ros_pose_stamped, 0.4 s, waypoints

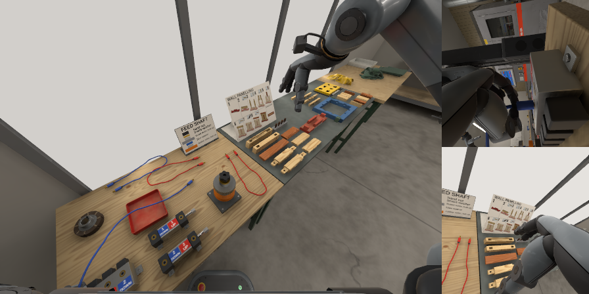R 550 -216 486, 0 0 -100, 100 0 0, 96, tips 17 -13 122, 29 106 123, 6 107 125, -18 107 121. L 125 391 78, 51 -74 -43, 68 66 -32, 0, tips 16 -37 107, 25 -54 108, 6 -44 68, -13 -40 60. Base. Camera 130 -3 699, 70 0 -71, 0 -100 0
right_pose: {position: {x: 0.5504, y: -0.2165, z: 0.4856}, orientation: {x: -0.707, y: -0.707, z: -0.001, w: 0.001}}
right_gripper: {position: 0.0960}
right_thumb: {thumb_x: 0.0169, thumb_y: -0.0127, thumb_z: 0.1219}
right_index: {index_x: 0.0291, index_y: 0.1060, index_z: 0.1235}
right_middle: {middle_x: 0.0056, middle_y: 0.1070, middle_z: 0.1246}
right_ring: {ring_x: -0.0180, ring_y: 0.1068, ring_z: 0.1211}
left_pose: {position: {x: 0.1253, y: 0.3910, z: 0.0780}, orientation: {x: 0.253, y: 0.807, z: -0.328, w: 0.420}}
left_gripper: {position: 0.0000}
left_thumb: {thumb_x: 0.0162, thumb_y: -0.0365, thumb_z: 0.1066}
left_index: {index_x: 0.0246, index_y: -0.0539, index_z: 0.1083}
left_middle: {middle_x: 0.0056, middle_y: -0.0443, middle_z: 0.0680}
left_ring: {ring_x: -0.0132, ring_y: -0.0403, ring_z: 0.0603}
base: {forward: 0.0000, left: 0.0000, turn_left: 0.000}

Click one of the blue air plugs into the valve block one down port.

right_pose: {position: {x: 0.5512, y: -0.2140, z: 0.4858}, orientation: {x: -0.707, y: -0.707, z: 0.000, w: 0.000}}
left_pose: {position: {x: 0.1284, y: 0.3937, z: 0.0653}, orientation: {x: 0.255, y: 0.807, z: -0.327, w: 0.421}}
left_thumb: {thumb_x: 0.0187, thumb_y: -0.0454, thumb_z: 0.1024}
left_index: {index_x: 0.0236, index_y: -0.0427, index_z: 0.1024}
left_middle: {middle_x: 0.0056, middle_y: -0.0444, middle_z: 0.0641}
left_ring: {ring_x: -0.0133, ring_y: -0.0414, ring_z: 0.0575}
